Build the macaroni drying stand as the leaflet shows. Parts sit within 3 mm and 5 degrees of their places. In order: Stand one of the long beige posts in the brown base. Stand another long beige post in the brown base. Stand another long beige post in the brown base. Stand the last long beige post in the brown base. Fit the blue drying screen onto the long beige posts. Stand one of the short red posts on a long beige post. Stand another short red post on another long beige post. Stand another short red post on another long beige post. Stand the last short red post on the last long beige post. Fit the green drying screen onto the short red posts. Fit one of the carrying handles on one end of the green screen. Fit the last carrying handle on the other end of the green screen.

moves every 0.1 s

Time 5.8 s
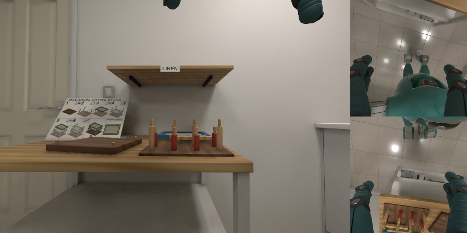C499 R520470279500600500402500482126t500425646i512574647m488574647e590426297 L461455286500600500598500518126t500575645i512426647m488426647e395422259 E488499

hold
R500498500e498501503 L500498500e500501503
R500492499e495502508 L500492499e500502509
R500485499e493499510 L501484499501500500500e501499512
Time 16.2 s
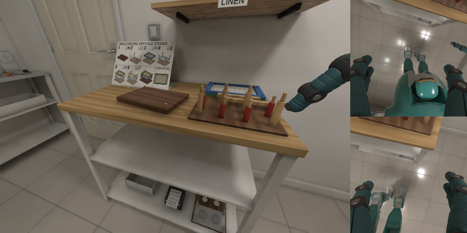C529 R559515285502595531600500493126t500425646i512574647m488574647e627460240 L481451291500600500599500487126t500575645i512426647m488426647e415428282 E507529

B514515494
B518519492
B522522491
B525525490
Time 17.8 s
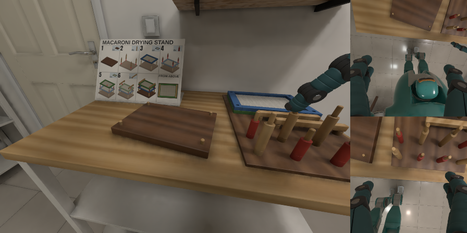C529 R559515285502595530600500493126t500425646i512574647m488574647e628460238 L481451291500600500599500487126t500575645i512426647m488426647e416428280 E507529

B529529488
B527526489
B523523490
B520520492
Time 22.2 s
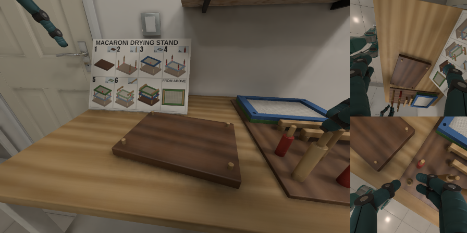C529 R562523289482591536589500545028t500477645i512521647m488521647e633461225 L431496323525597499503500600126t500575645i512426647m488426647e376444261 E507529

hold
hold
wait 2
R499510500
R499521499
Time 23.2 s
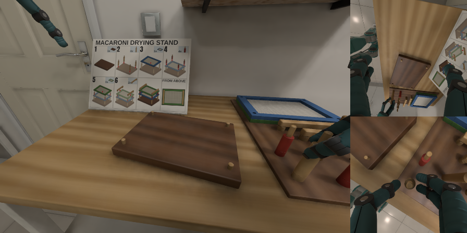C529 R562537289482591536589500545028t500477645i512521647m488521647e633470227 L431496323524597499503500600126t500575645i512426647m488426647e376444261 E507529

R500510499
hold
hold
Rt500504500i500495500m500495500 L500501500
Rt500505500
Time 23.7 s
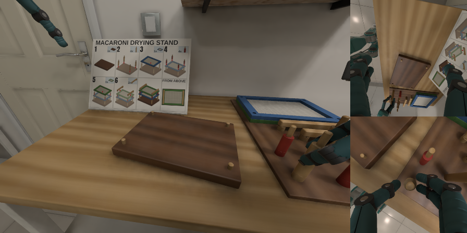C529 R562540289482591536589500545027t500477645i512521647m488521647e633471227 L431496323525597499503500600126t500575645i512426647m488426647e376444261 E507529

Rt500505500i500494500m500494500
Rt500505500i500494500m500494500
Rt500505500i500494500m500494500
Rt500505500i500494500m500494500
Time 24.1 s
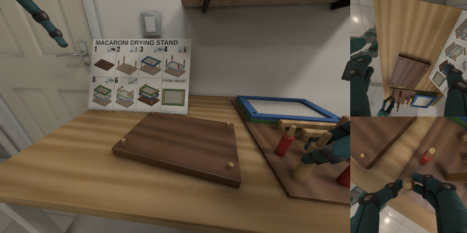C529 R562540289482591536589500545014t500483646i512514647m488514647e633471227 L431496323525597499503500600126t500575645i512426647m488426647e376444261 E507529

Rt500502499i500498499m500498499
Rt500505498i500497498m500497498
R500499500
R500493500t500506498i500495498m500495498
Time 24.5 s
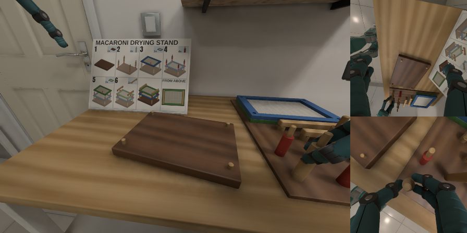C529 R562540289482591536589500545013t500484646i512514647m488513647e633471227 L431496323524597499503500600126t500575645i512426647m488426647e376444261 E507529

R499487501
R494485504
R488485509e494496516
R475489519e485505533
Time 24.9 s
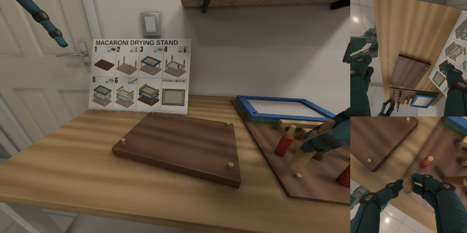C529 R560534290482591536589500545012t500484646i512513647m488513646e632469230 L431496323524597499503500600126t500575645i512426647m488426647e376444261 E507529

R463493526499500500500
R458494530499500499500
R457495531499500499500
R456495531
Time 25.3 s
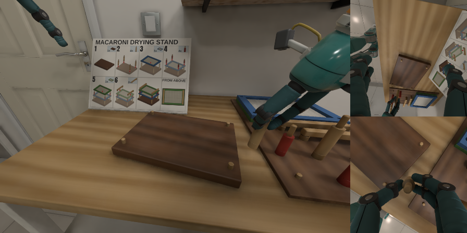C529 R542531303482592535589500545012t500484646i512513647m488513646e619475251 L431496323524597499503500600126t500575645i512426647m488426647e376444261 E507529

R457496530499500500500
R457497530
R457496530m500497499
R457496530500500499500
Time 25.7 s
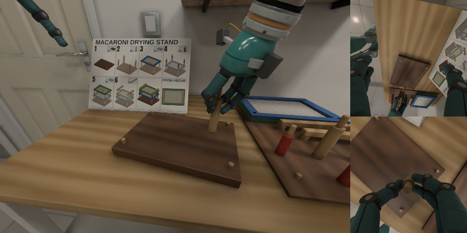C529 R523529317483593534589500545012t500484646i512513647m488513646e601477267 L431496323524597499503500600126t500575645i512426647m488426647e376444261 E507529

R457496530
R457496530499500500500
R458496530499500500500
R458497530
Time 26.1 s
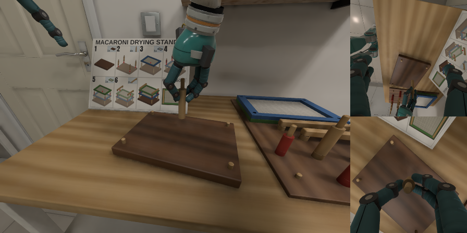C529 R505527331483593532589500545012t500484646i512513647m488513646e579476277 L431496323524597499503500600126t500575645i512426647m488426647e376444261 E507529

R458497530500500499500
R460498529
R464500526500500500500
R474504519
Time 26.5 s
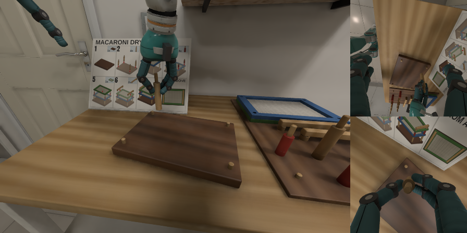C529 R487526344484594531589500545012t500484646i512513647m488513646e555474281 L431496323524597499503500600126t500575645i512426647m488426647e376444261 E507529

R484506512
R493505506
hold
hold
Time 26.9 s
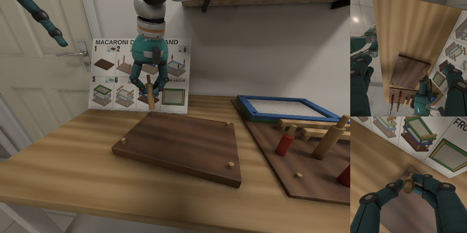C529 R483528347484594531589500545012t500484646i512513647m488513646e548474280 L431496323524597499503500600126t500575645i512426647m488426647e376444261 E507529

hold
R500502504
R500504507499500501500
R500504507
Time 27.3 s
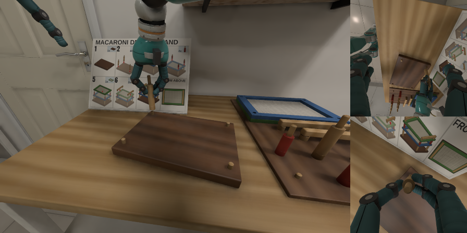C529 R483529349483594531589501545012t500484646i512513647m488513646e547475280 L431496323524597499503500600126t500575645i512426647m488426647e376444261 E507529

R500504506
R500505504
R500506502
R500507501
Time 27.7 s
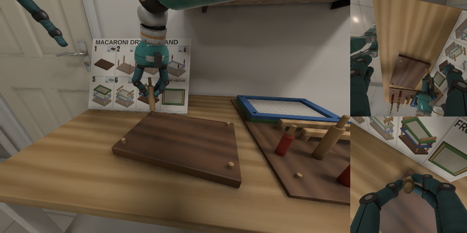C529 R483531351483594531589501545012t500484646i512513647m488513646e545476280 L431496323524597499503500600126t500575645i512426647m488426647e376444261 E507529

R500508500
R500509500
R500509500
R500506500
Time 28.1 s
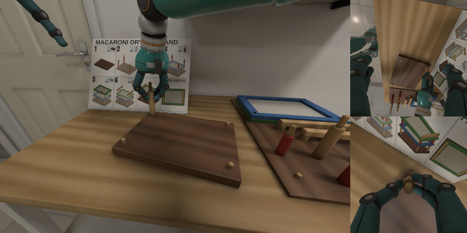C529 R483535351483594531589501545012t500484646i512513647m488513646e545478280 L431496323524597499503500600126t500575645i512426647m488426647e376444261 E507529

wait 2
Rt500505498i500497499m500498500
Rt500501500i500499500m500499500
Rt500499500i500501500m500501500
Rt500497500i500502500m500502500
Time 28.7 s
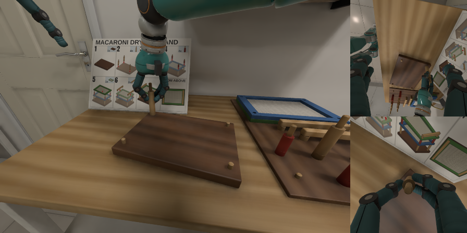C529 R483535351483594531589501545014t500483646i512514647m488513647e544478280 L431496323524597499503500600126t500575645i512426647m488426647e376444261 E507529

Rt500496500i500503500m500504500
Rt500496500i500504500m500505500
Rt500495500i500507500m500507500
Rt500497500
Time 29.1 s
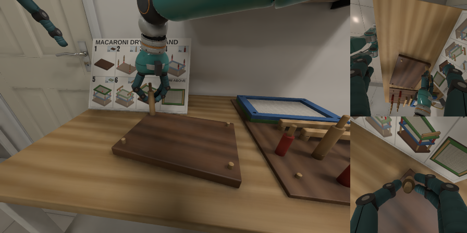C529 R483535351483594531589501545024t500478646i512519647m488519647e544478280 L431496323525597499503500600126t500575645i512426647m488426647e376444261 E507529

R500500500i500504500
hold
R500498500
R500488500
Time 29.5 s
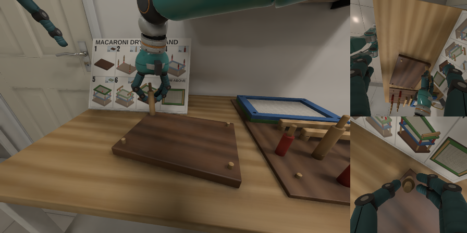C529 R483535351483594531589501545028t500477646i512522647m488521647e545478280 L431496323525597499503500600126t500575645i512426647m488426647e376444261 E507529

R500475500
R500461497499502500500
R499451493499504500500
R499446491500505500500
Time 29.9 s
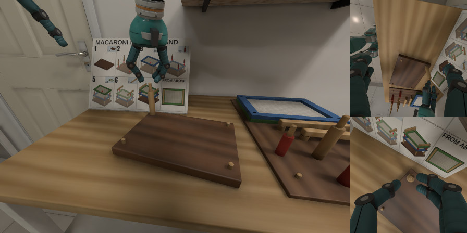C529 R482519349484594531590502543028t500477646i512522647m488522647e546469280 L431496323525597499503500600126t500575645i512426647m488426647e376444261 E507529

R499446490499506500500
R498447489499506500500
R500448489499505499500
R506449486499506500500
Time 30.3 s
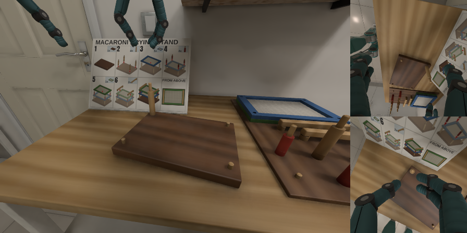C529 R482493343487594531594502534028t500477646i512522647m488522647e546456280 L431496323525597499503500600126t500575645i512426647m488426647e376444261 E507529

R514454483499507500500
R528470479499508500500
R540486476499508500500e545499501
R547501475499507500500
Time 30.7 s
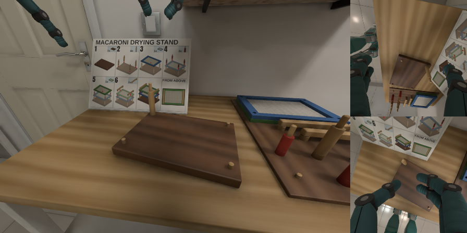C529 R493482335490594532597502524028t500477646i512522647m488522647e560449280 L431496323525597499503500600126t500575645i512426647m488426647e376444261 E507529

R548509476499506500500
R547513477498505500500
R547515477498505499500
R547515477499506499500
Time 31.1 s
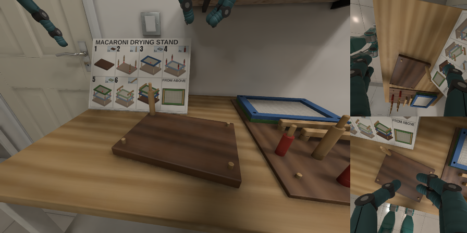C529 R514486324493595532599502515028t500477646i512522647m488522647e582454276 L431496323525597499503500600126t500575645i512426647m488426647e376444261 E507529

R547515477499506500500
R548515477499506500500
R548515477498505500500
R547514477498505499500
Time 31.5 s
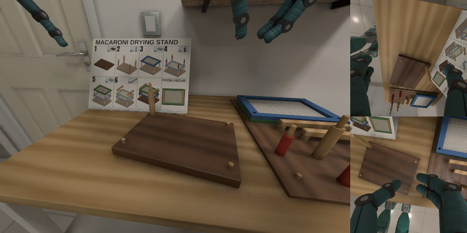C529 R538494312496595531600502506028t500477646i512522647m488522647e603458266 L431496323525597499503500600126t500575645i512426647m488426647e376444261 E507529

R547514477499506499500
R547514477499506500500
R547514477499506500500
R547515477499505499500
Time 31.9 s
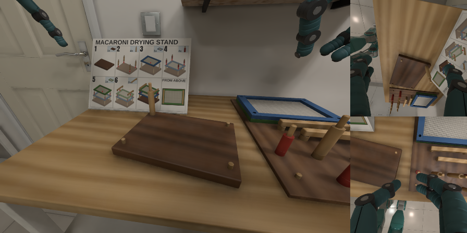C529 R558500301500595530600501497028t500477646i512522647m488522647e620460250 L431496323525597499503500600126t500575645i512426647m488426647e376444261 E507529

R547515477499505499500
R547514477499506500500
R547514477499506500500
R548515477499505500500
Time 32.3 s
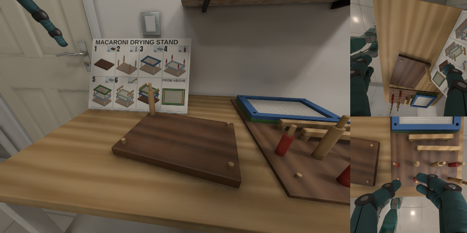C529 R576506292502596529599501489028t500477646i512522647m488522647e632458228 L431496323525597499503500600126t500575645i512426647m488426647e376444261 E507529

R548514477499505499500
R547514476499506499500
R547514477499506500500
R548515478500505500500
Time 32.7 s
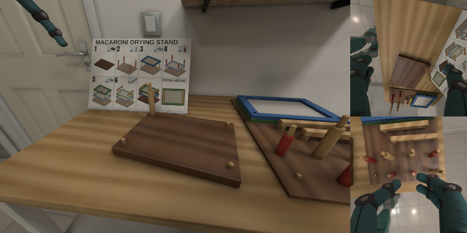C529 R600513280505596528598501480028t500477646i512522647m488522647e635448204 L431496323525597499503500600126t500575645i512426647m488426647e376444261 E507529

R548516481500505499500
R546517489499505499500
R541518499499505500500
R528515509
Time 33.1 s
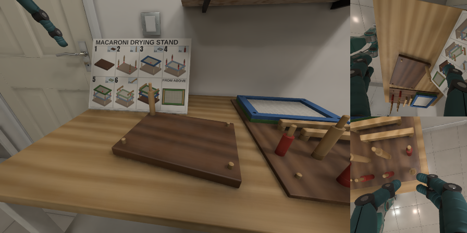C529 R619520277507596527596500473028t500477646i512522647m488522647e632440193 L431496323525597499503500600126t500575645i512426647m488426647e376444261 E507529

R513509514
R504504510500501499500
hold
hold
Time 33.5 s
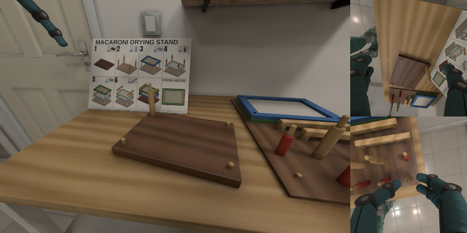C529 R621522280508596527596500472028t500477646i512522647m488522647e634444196 L431496323524597499503500600126t500575645i512426647m488426647e376444261 E507529

R500500500500500500500
R500500500
R500502500
R499510500
R499520501
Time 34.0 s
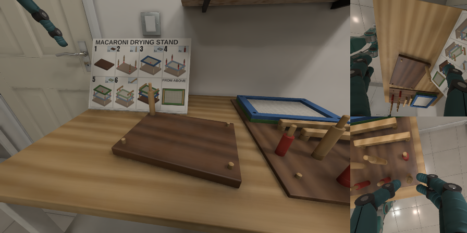C529 R620524280508596527596500472028t500477646i512522647m488522647e634445197 L431496323525597499503500600126t500575645i512426647m488426647e376444261 E507529

R499529501
R500533500
R500528500
R500519500
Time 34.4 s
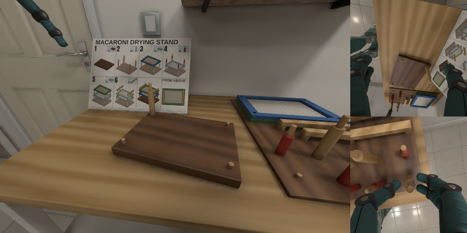C529 R620536281508596526596500472028t500477646i512522647m488522647e636450200 L431496323524597499503500600126t500575645i512426647m488426647e376444261 E507529

R499509499
hold
R500500500
hold
Rt500505500i500495500m500496500
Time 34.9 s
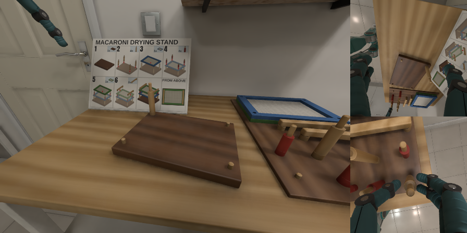C529 R620539280508596527596500472028t500477646i512522647m488521647e636452201 L431496323525597499503500600126t500575645i512426647m488426647e376444261 E507529

Rt500506500i500494500m500495500
Rm500495500
Rt500506500i500494500m500495500
Rt500506500i500494500m500495500
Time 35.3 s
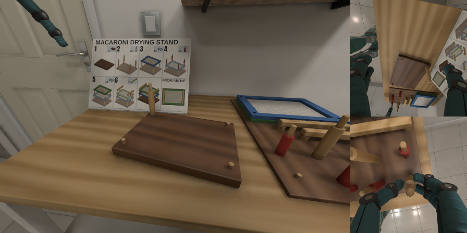C529 R620539280508596527596500472015t500484646i512515647m488516647e636452201 L431496323525597499503500600126t500575645i512426647m488426647e376444261 E507529

Rt500506500i500494500m500495500
Rt500502499i500498499m500499499
Rt500505497i500496497m500497498
R500499500
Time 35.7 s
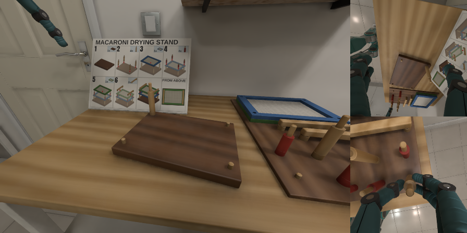C529 R620539280508596527596500472012t500486646i512514647m488515646e636452201 L431496323524597499503500600126t500575645i512426647m488426647e376444261 E507529

R500493500t500506498i500495498m500496499
R500487500
R500484500
R500482500
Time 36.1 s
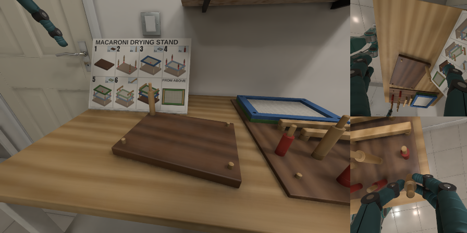C529 R620533280508596527596500472012t500486646i512514647m488515647e636449199 L431496323525597499503500600126t500575645i512426647m488426647e376444261 E507529

R500479500
R499474501
R495465501500499500500
R488458502
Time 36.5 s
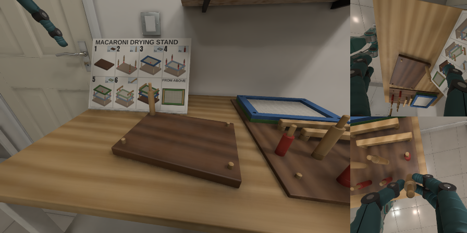C529 R619520281508596527596500473012t500486646i512514647m488515647e634444197 L431496323524597499503500600126t500575645i512426647m488426647e376444261 E507529

R472466506500497500500
R458479509499495500500
R451492510499494500500e505518529
R449499510500494501500
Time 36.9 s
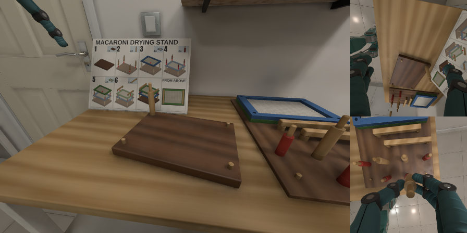C529 R600512284506596527598499480012t500486646i512514647m488515647e635448204 L431496323524597499503500600126t500575645i512426647m488426647e376444261 E507529

R448503510500494501500
R448506509499494500500
R448505510500494500500
R448505510500494501500
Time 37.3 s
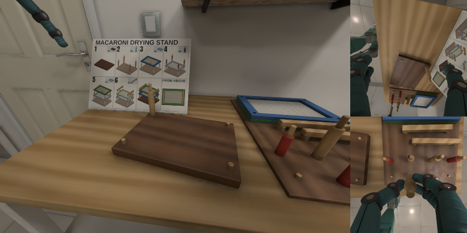C529 R578514289503596527599500489012t500486646i512514647m488515647e634459223 L431496323524597499503500600126t500575645i512426647m488426647e376444261 E507529

R448505510500495501500
R448505509500495500500
R448505509500494500500
R448505510500494500500
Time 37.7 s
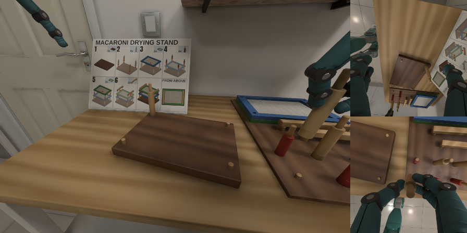C529 R555516293501596527600500498012t500486646i512514647m488515647e624468245 L431496323524597499503500600126t500575645i512426647m488426647e376444261 E507529

R449505509499494500500
R449505509500494501500
R449505509500494501500
R448505509500494500500
